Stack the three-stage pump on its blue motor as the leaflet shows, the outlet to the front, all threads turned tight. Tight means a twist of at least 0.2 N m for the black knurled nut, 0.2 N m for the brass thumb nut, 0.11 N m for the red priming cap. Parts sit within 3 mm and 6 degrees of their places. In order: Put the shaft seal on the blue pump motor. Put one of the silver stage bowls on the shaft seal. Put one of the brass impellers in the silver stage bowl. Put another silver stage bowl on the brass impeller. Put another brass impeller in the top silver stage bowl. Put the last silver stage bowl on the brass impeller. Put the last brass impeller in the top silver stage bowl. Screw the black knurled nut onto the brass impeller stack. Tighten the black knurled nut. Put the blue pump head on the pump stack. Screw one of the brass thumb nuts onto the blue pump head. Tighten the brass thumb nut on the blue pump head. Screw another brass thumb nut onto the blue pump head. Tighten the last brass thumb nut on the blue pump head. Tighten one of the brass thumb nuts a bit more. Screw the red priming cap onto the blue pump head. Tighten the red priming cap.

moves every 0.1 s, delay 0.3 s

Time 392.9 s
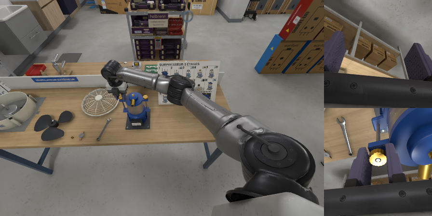C552 R445643380500600501596500473025e521600350 L387553237500600503588499548094e420521162 E438552

R500500499500548500500
R500500499500535500510
R500500499500519500509
hold
hold
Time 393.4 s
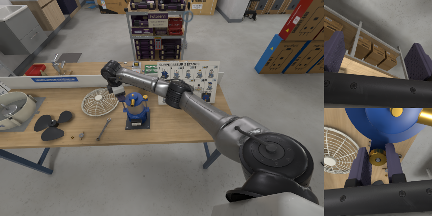C552 R445643380501600500530500405025e520603348 L387554237500600503588499548094e420521162 E438552

hold
hold
hold
hold
R500500500500481500500
R500500500500462500500
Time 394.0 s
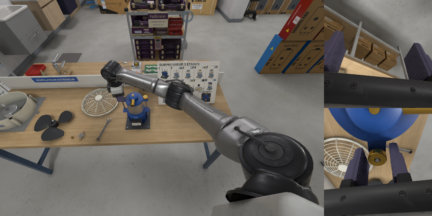C552 R445643380501600500520500402034e520603348 L387554237500600503588499548094e420521163 E438552

R500500501500449500500
R500500500499443500500
R500500500499440500500
R500500500500440500500
R501500500500440500500
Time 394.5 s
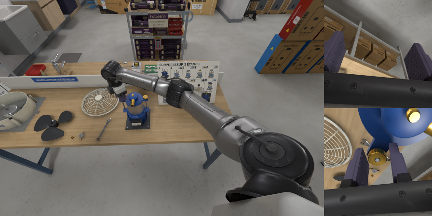C552 R445643380500600500578500437034e521601349 L387554237500600503588499548094e420521162 E438552

R500500500500440500500
R500500501500440500500
R500500500500440500500
R500499500500440500500
R500500500499440500500
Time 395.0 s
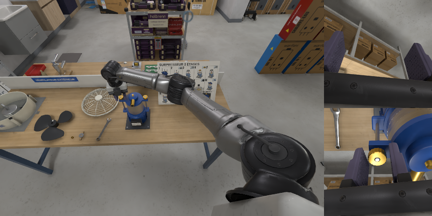C552 R445643380501600500591499542034e522597351 L387554237500600503588499548094e420521162 E438552

R500500500499440500500
R500500500500440500500e501499501
R500500500500440500500
R500500500500439500500
R500499501500440500500
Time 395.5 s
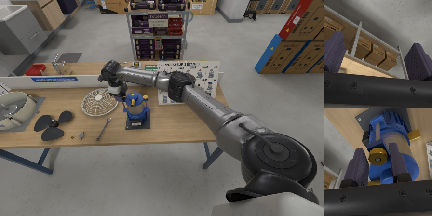C552 R445643380500600500502500600034e522595352 L387554237500600503588499548094e420521163 E438552

R500500500500440500500
R500500500499440500500
R500500500499440500500
R500500500500439500500
R500500500500439500500
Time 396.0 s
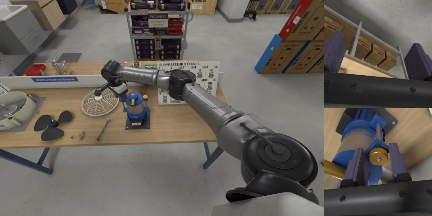C552 R446643380500600500411500546034e522592353 L387553237500600503588499548094e420521163 E438552

R500500500500440500500
R500500500500442500500
R500500500500452500500
R500500500500466500466
R500500500500482500500
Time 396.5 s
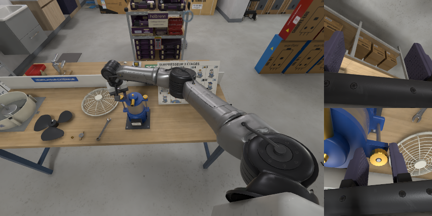C552 R446643380500600500420500440034e523590354 L387553237500600503588499548094e420521163 E438552

R500500500500493500500
hold
hold
hold
hold
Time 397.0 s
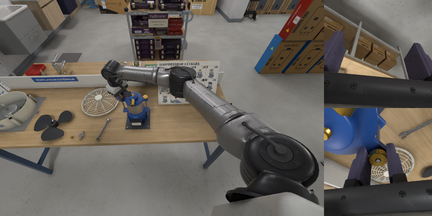C552 R445643380500600500444500417026e523590354 L387553237500600503588499548094e420521163 E438552

hold
R500500500500519500500
R500500500500539500500
R500500501500551500500
R500500501500557500500
R501500501500560500500
R501500501500560500500
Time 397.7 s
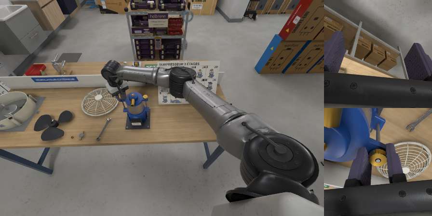C552 R445643380500600500412500453026e523590354 L387553237500600503588499548094e420521163 E438552

R501500501500560500500
R501500501500561500500e500507498
R501500501500560500500
R502500501500560500500
R502500501500561500500
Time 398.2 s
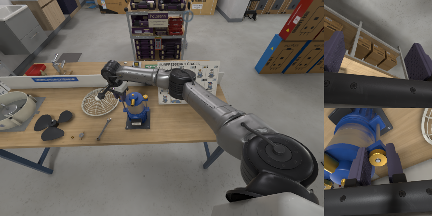C552 R445643380500600500419500558026e522593353 L387553237500600503588499548094e421521163 E438552

R502500500500561500500
R502500500500560500500
R502500500500560500500
R502500500500560499500
R502500500500560499500
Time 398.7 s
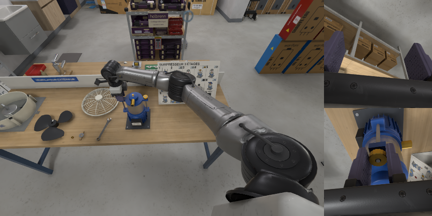C552 R445643380500600500517500599026e522595352 L387553237500600503588499548094e421521163 E438552

R502500499500561500500
R502500499500561500500
R502500499500560500500e498508497
R501500499500560500500
R501500499499560500500
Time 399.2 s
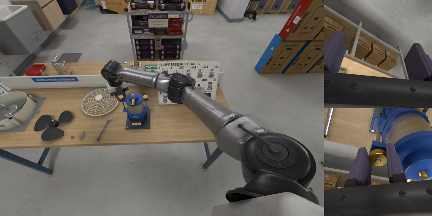C552 R445643380500600501596500528026e522597351 L387553237500600503588499548094e421521163 E438552

R501500499499560500500
R501500499500560500500
R501500499500558500500
R500500499500548500500
R500500499500535500510
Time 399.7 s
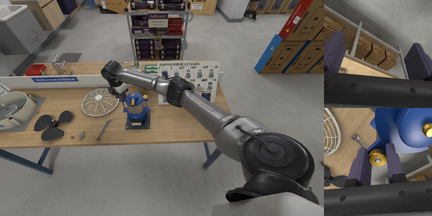C552 R445643380500600500567500426026e521601349 L387554237500600503588499548094e420521163 E438552

R500500500500519500508
hold
R500500500500501500500
hold
hold
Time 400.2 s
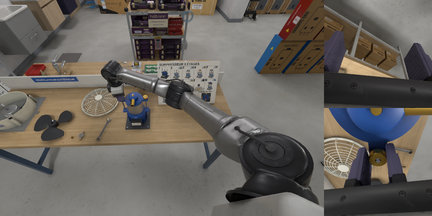C552 R445643380500600500520500402026e520603348 L387554237500600503588499548094e420521163 E438552

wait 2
R500500500500482500500
R500500500500462500500
R500500500500450500500
R500500500500445500500
R500499500500442500500
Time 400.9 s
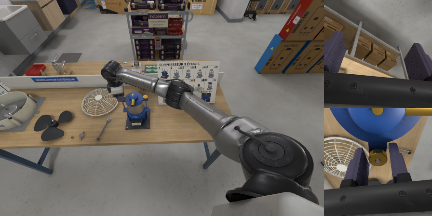C552 R445643380500600500537500407034e521602349 L387554237500600503588499548094e420521163 E438552

R500499500500441500500
R500500500500441500500
R500500500499442500500
R500500500500442500500
R500500500500441500500e501498501
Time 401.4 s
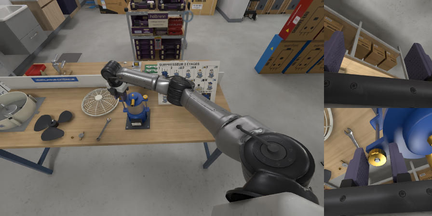C552 R445643380500600500599500485034e522598351 L387554237500600503588499548094e420521163 E438552

R500500500500441500500
R500500499500442500500
R500499500500442500500
R500500500500441500500
R500500500500441500500
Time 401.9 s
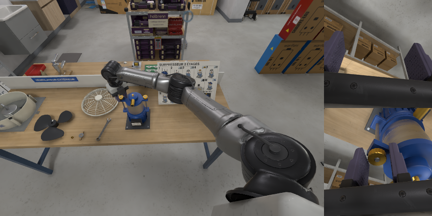C552 R445643380500600500560500580034e522596352 L387554237500600503588499548094e420521163 E438552

R500500500500441500500
R500500501500442500500
R500500500499442499500
R500500500500441499500
R500499500500441500500
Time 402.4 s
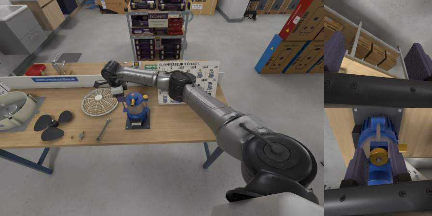C552 R445643380500600501456500590034e523593353 L387554237500600503588499548094e420521163 E438552

R501500500500441500500
R500500500499441500500
R499500500499441500500
R499499500500444500500
R500500500500454500500
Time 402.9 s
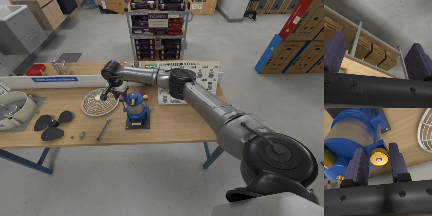C552 R446643380500600500400500503034e523591353 L387554237500600503588499548094e420521163 E438552

R501500500500466500466
R500500500500482500500
R500500500500494500500
hold
hold
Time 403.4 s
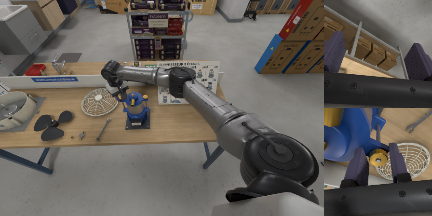C552 R446643380500600500430500428034e523590354 L387554237500600503588499548094e420521163 E438552

hold
hold
hold
R500500500500517500500
R500500500500535500500
R500500500500546500500
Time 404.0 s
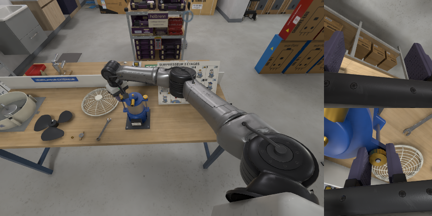C552 R445643380500600500432500427026e523590354 L387554237500600503588499548094e420521163 E438552

R501500500500552500500
R501500500500555500500
R501500500500555500500e500507498
R501500500500554500500
R501500500500555500500
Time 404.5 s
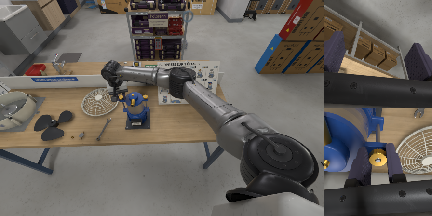C552 R445643380500600500400500491026e522591353 L387554237500600503588499548094e420521163 E438552

R501500500500555500500
R502500500500555500500
R502500500500555500500
R502500500500555500500
R502500500500555499500
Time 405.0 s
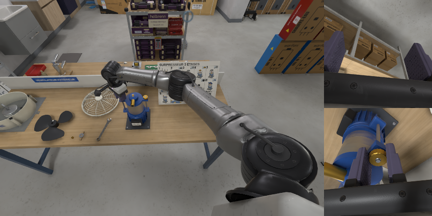C552 R445643380500600500440500580026e522594352 L387554237500600503588499548094e420521162 E438552

R502500500500554499500
R502500499500554500500
R502500499500555500500
R502500499500555499500
R502500499500554499500
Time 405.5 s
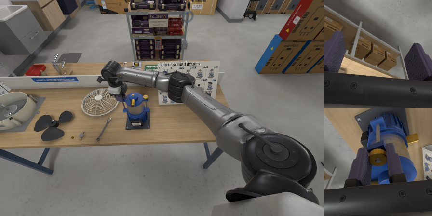C552 R445643380500600500536500593026e522596352 L387554237500600503588499548094e420521162 E438552

R502500499500546500500
R502500499500538500500
R502500498499535500500
R501500498499534500500
R501500499500534499500
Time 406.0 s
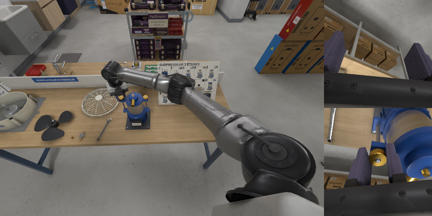C552 R445643380500600501596500527026e522598351 L387554237500600503588499548094e420521162 E438552

R501500501500534499500
R501500501500534500500e499507497
R502500501500534500500
R502500501500535500500
R502500500500535500500
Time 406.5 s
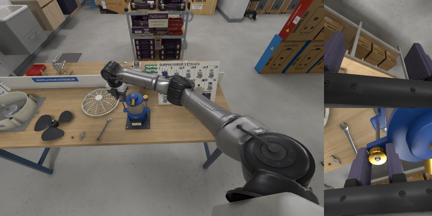C552 R445643380500600500594500467025e521600350 L387554237500600503588499548094e420521163 E438552

R501500500500534500500
R501500499500532499500
R501501499500520499500
R501501499500508500500
hold
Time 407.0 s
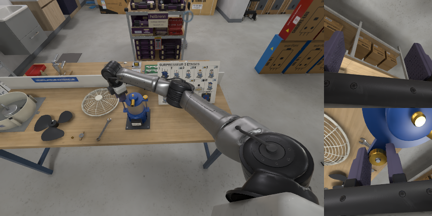C552 R445643380500600500557500418026e521602349 L387554237500600503588499548094e420521162 E438552

hold
R501500500500500500500
hold
hold
hold
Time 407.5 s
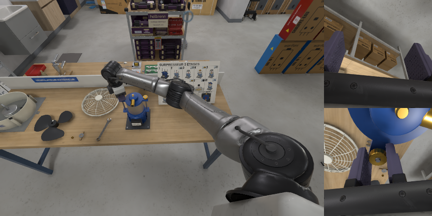C552 R445643380500600500548500412026e521602349 L387554237500600503588499548094e420521162 E438552

R500500499500500500510
R500500499500500500508
hold
hold
hold
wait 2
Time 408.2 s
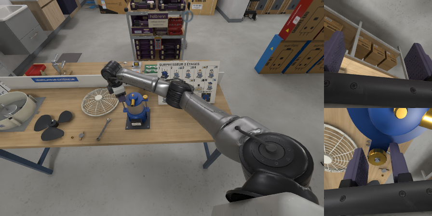C552 R445643380500600500548500412034e521602349 L387554237500600503588499548094e420521163 E438552

hold
R500491500500492500500
R501480500500482500500
R507472501500472500500
R514472501500464500500
R527481501500459499500
R537491501499457499500
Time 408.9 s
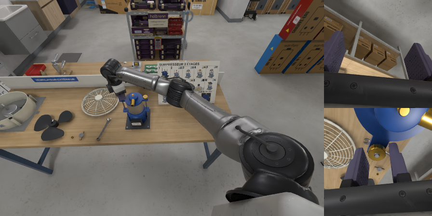C552 R446638380500600500562500422034e522599351 L387554237500600503588499548094e420521163 E438552

R544498501499456500500
R545501501499456500500
R544502501500456500500
R540505502500457500500
R530513501499458500500
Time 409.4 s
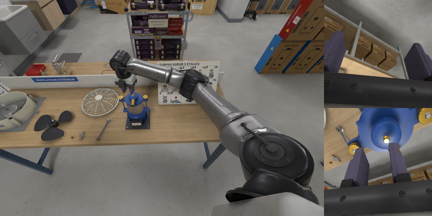C552 R463631380500600500599500488034e543595358 L387554237500600503588499548094e420521162 E438552

R518520500499460499500
R508521500500468500500
R503518500500478500500
R501516500500489500500
R499513500500496500466
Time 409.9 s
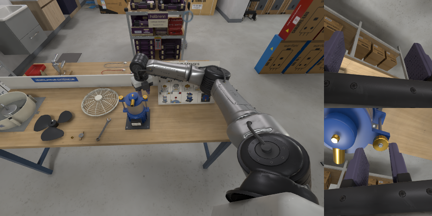C552 R479637381501600500580500560034e558594359 L387554237500600503588499548094e420521162 E438552

R500507500
hold
hold
hold
hold
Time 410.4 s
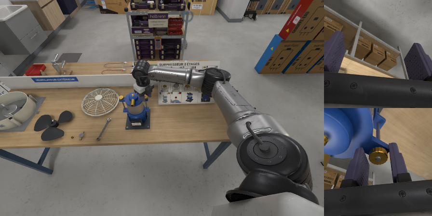C552 R480643381500600500570500572029e558595359 L387554237500600503588499548094e420521163 E438552

hold
hold
R500500500500513500500
R500500500500526500500
R500500500500535500500
R500500500500538500500
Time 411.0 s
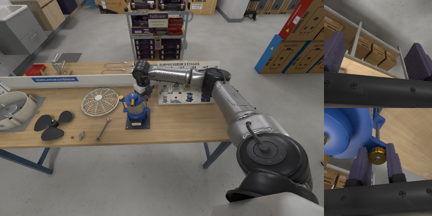C552 R480643381500600500575500567025e558595359 L387554237500600503588499548094e420521163 E438552

R500500501500537500500
R500500501500535500500
R501500501500534500500
R501500501500534499500
R501500500500534499500
